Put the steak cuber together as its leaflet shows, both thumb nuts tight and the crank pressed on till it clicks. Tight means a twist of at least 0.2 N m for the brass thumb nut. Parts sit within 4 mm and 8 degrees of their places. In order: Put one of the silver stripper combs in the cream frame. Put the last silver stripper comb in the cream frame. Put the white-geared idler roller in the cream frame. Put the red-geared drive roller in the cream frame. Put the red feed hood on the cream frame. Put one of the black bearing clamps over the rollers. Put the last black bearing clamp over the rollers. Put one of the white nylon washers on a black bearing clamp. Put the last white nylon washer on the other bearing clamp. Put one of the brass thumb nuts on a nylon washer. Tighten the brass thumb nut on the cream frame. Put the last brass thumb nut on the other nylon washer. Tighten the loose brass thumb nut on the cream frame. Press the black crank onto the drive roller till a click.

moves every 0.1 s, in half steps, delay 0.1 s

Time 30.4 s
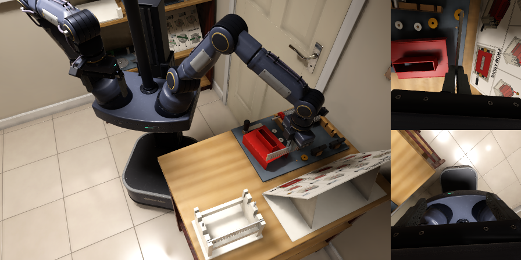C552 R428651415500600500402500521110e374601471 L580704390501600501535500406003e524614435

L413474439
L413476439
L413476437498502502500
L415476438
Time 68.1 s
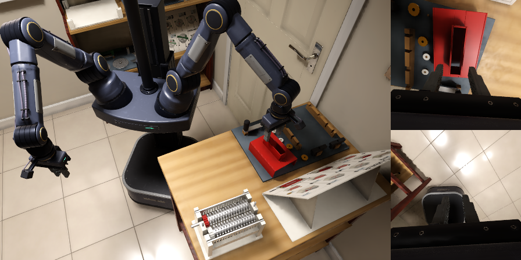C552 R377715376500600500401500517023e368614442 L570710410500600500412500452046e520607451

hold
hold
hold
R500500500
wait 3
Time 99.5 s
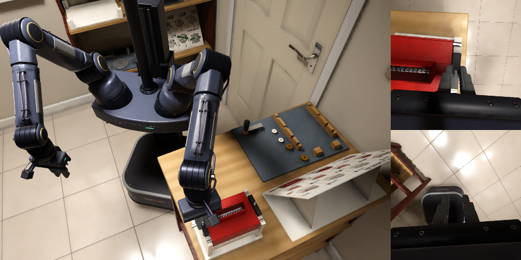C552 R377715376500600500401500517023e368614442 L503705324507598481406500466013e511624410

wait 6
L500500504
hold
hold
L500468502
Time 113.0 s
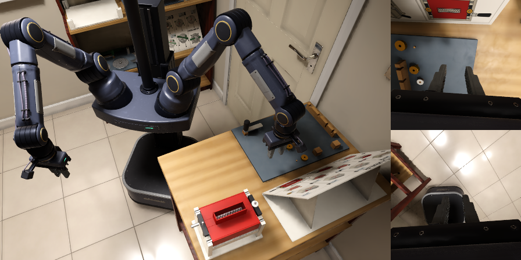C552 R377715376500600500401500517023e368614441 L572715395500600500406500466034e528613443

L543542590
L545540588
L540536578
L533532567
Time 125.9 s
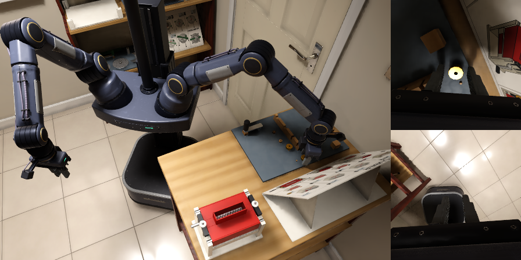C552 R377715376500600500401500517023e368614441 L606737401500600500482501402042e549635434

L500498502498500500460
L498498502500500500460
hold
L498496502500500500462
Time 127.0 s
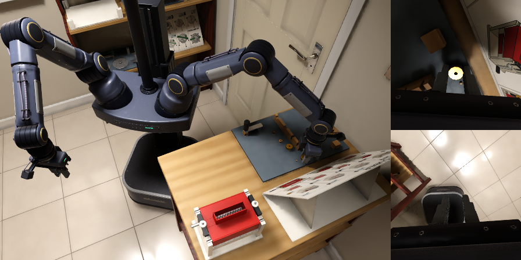C552 R377715376500600500401500517023e368614441 L606737401500600500482500402025e549635434

L464434465
L446436447
L435440436
L433444434
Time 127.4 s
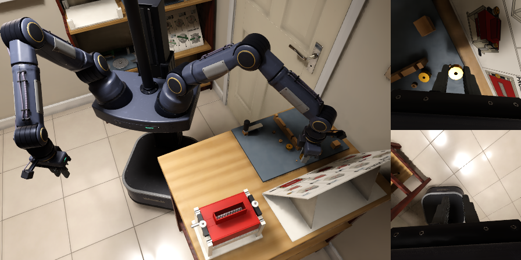C552 R377715376500600500401500517023e368614441 L599725394500600500482500402025e543628434

L433448432
L433448434
L433448432
L433448432
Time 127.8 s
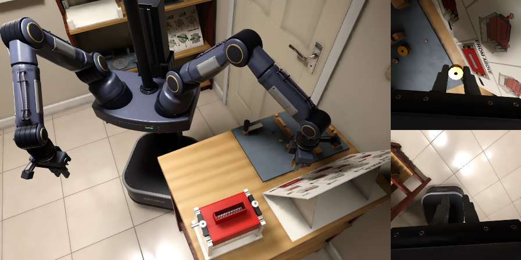C552 R377715376500600500401500517023e368614441 L585714380500600500482500402025e535623431

L433448434
L433448434
L431448433
L431448431
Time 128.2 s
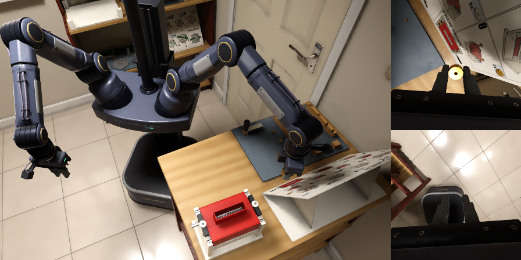C552 R377715376500600500401500517023e368614441 L571703365501600500483500402025e529621427

L433454434
L431460433
L429470431
L435486436
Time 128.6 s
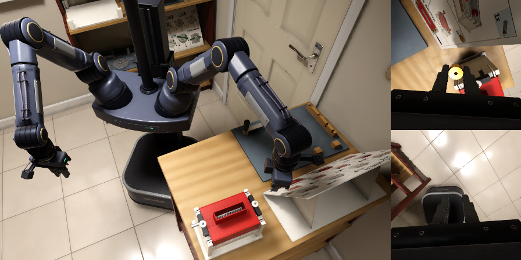C552 R377715376500600500401500517023e368614442 L557693350500600500482500402025e524622420

L453510455e492526465
L473526475
L491522493
hold
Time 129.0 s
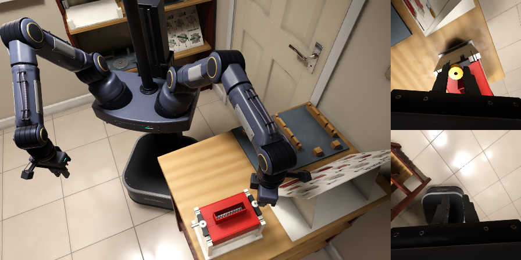C552 R377715376500600500401500517023e368614442 L547695339500600500482501402025e522627413

hold
hold
L496498504
L492500505
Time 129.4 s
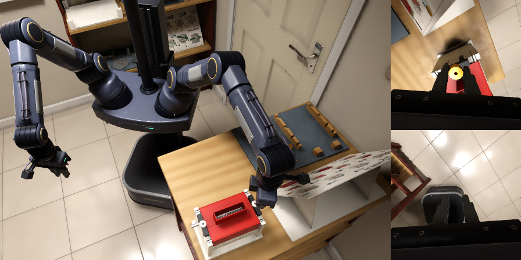C552 R377715376500600500401500517023e368614442 L546696339500600500482500402025e522627413

L490500505
L488500505
L488500505
L490502505500500502500
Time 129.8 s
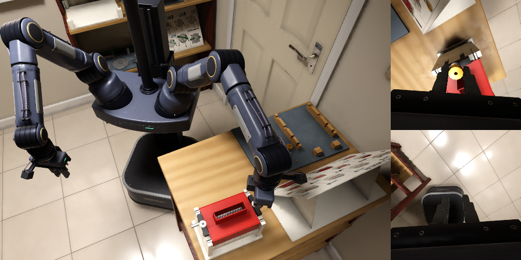C552 R377715376500600500401500517023e368614442 L544697340500600500482500402025e521626414

L494504503
L496508502
L498508502
L498508504
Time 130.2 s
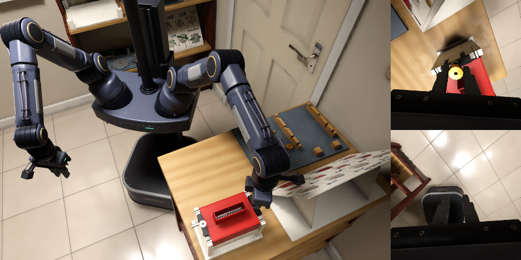C552 R377715376500600500401500517023e368614442 L544698340499600500482500402025e521626414

L498508504
L500508502
L500506502
hold
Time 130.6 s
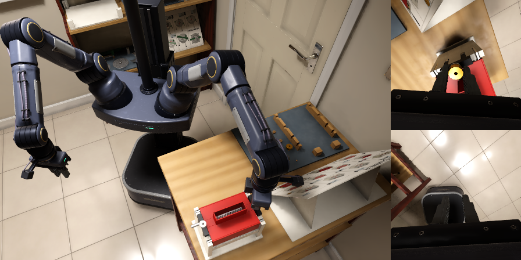C552 R377715376500600500401500517023e368614442 L544700340499600500482500402025e521626414

hold
L498502502500544500500
L498502502500588498500
L498502502500606500500
L500502504500608500500
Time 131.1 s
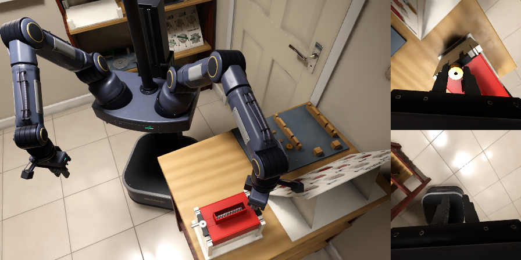C552 R377715376500600500401500517023e368614442 L544700340500600500454500411025e522627414

L500502504500608500500
L500500504500610500500
L500500504500610500500
L500500504500608500500
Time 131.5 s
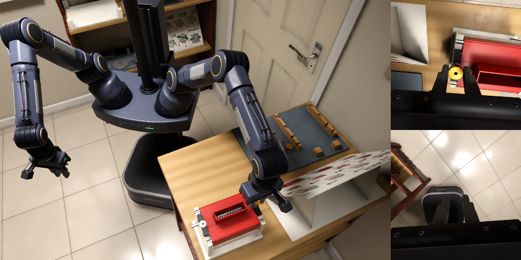C552 R377715376500600500401500517023e368614442 L543700340500600500404500471025e525628415

L500500504500608500500
L500500504498610500500
L500500504498608500500e521510506
L502500504500608498500
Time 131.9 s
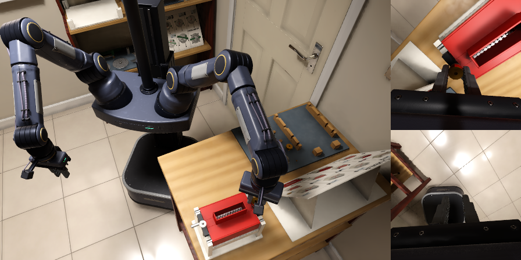C552 R377715376500600500401500517023e368614442 L543700340500600500412500548025e528629416

L502500504500608498500
L502500504500608498500
L502500504500608498500
L502500502498608498500
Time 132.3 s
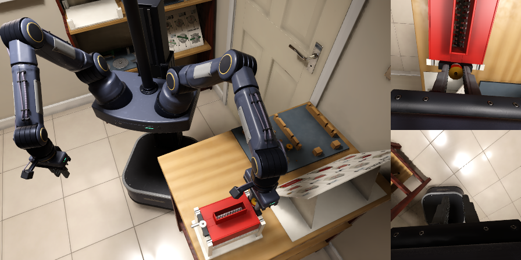C552 R377715376500600500401500517023e368614442 L543700340500600500464500593025e531631417

L502500502498608500500
L502500502498610500500
L502500502498608498500
L502500502498602498510
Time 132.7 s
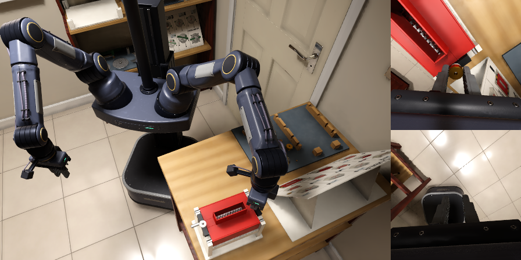C552 R377715376500600500401500517023e368614442 L543700340499600500549500587025e534632417

L502500502498562500509e514512501
L502500502500524500500
hold
hold
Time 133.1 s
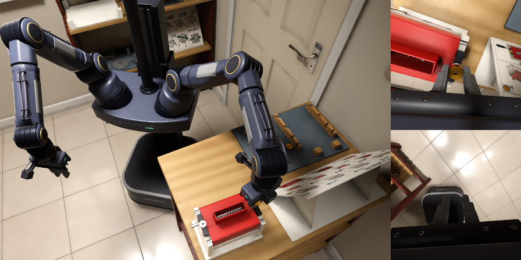C552 R377715376500600500401500517023e368614442 L543700340500600500584500554025e536634418

hold
hold
hold
L498496502498494500500
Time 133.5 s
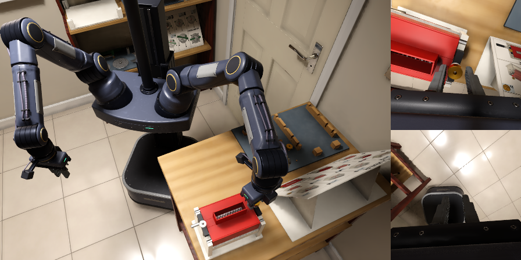C552 R377715376500600500401500517023e368614442 L544701340500600500584500554034e536634417

L498498502498458500500
L498498502500418500500
L498496502500400500500
L498496502500398500500
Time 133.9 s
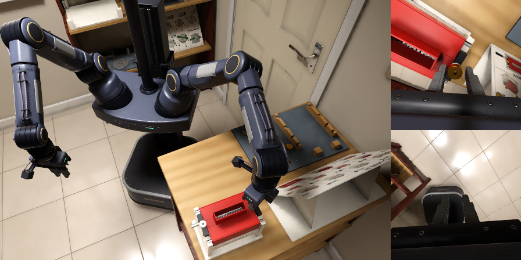C552 R377715376500600500401500517023e368614442 L544701340499600500564500577034e535633417

L498498502500396500500
L498498502500398500500
L498498502500398500500
L498498502500396500500
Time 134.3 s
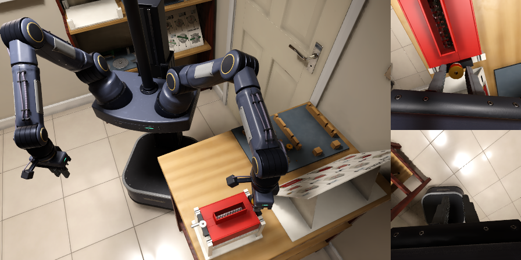C552 R377715376500600500401500517023e368614442 L544701340500600500494500600034e532631417

L498496502500396500500
L498496502500394500500e491498495
L498498504500396500500
L498498504500398500500
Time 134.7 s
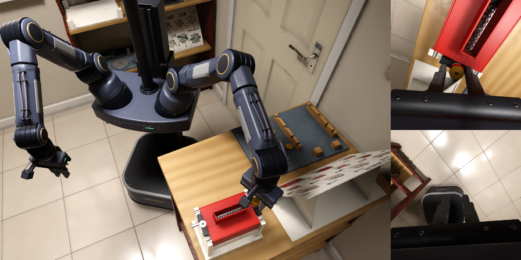C552 R377715376500600500401500517023e368614442 L544701340500600500426500567034e529629416

L498496502500396500500
L498498502500396502500
L498498502500396502500
L498498502500396500500
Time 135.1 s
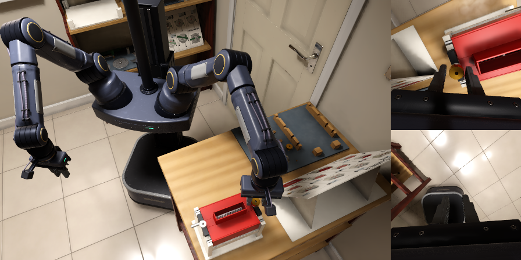C552 R377715376500600500401500517023e368614442 L544701340500600500400500497034e526628415

L498498502500396500500
L498498502500398500500
L500498502500398500500
L498498502500398500500
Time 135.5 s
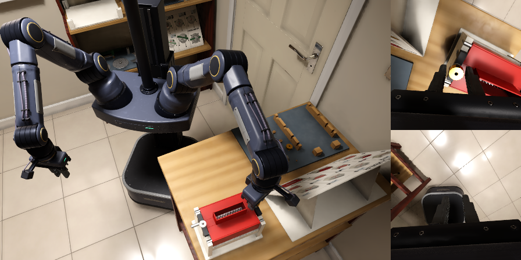C552 R377715376500600500401500517023e368614442 L544701340500600500431500428034e523627414

L498498502500394500500
L498498502500398500500e493500495
L498498502500398500500
L500498504500396500500
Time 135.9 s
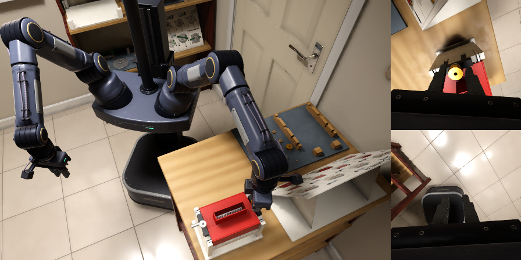C552 R377715376500600500401500517023e368614442 L544701340500600500499500400034e520626413

L498496502500398500500
L498496502500398500500
L498498502500398500500
L498498502498396500500
